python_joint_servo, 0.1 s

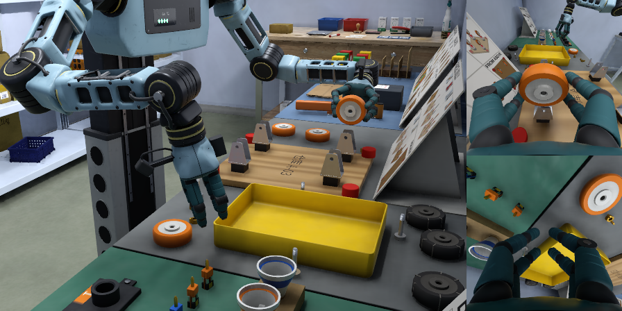R joints 30 50 -26 86 63 -86 -132, 521 -349 945, 14 19 -97, -82 57 -1, 13, tips 18 -14 131, 19 14 131, -19 14 131, -19 -14 131. L joints 10 30 7 77 103 -88 5, 489 248 992, 24 -94 -25, -96 -26 4, 62, tips 19 38 131, 19 -40 131, -19 -38 131, -19 37 131. Torso joints 802. Base. Camera 1019 -920 1316, -58 74 -34, 79 61 -1
right.servo_j([0.528, 0.865, -0.457, 1.494, 1.108, -1.506, -2.296])
right.gripper.move(0.013)
right.move_thumb(0.018, -0.014, 0.131)
right.move_index(0.019, 0.014, 0.131)
right.move_middle(-0.019, 0.014, 0.131)
right.move_ring(-0.019, -0.014, 0.131)
left.servo_j([0.174, 0.525, 0.123, 1.343, 1.804, -1.542, 0.084])
left.gripper.move(0.062)
left.move_thumb(0.019, 0.038, 0.131)
left.move_index(0.019, -0.040, 0.131)
left.move_middle(-0.019, -0.038, 0.131)
left.move_ring(-0.019, 0.037, 0.131)
torso.move(0.802)
base.move(0.000, 0.000, 0.000)

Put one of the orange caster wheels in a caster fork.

right.servo_j([0.526, 0.866, -0.456, 1.495, 1.109, -1.506, -2.295])
right.move_thumb(0.018, -0.015, 0.131)
right.move_index(0.019, 0.015, 0.131)
left.servo_j([0.164, 0.491, 0.132, 1.335, 1.817, -1.526, 0.023])
left.gripper.move(0.047)
left.move_thumb(0.019, 0.024, 0.129)
left.move_index(0.019, -0.019, 0.128)
left.move_middle(-0.019, -0.018, 0.128)
left.move_ring(-0.019, 0.018, 0.128)
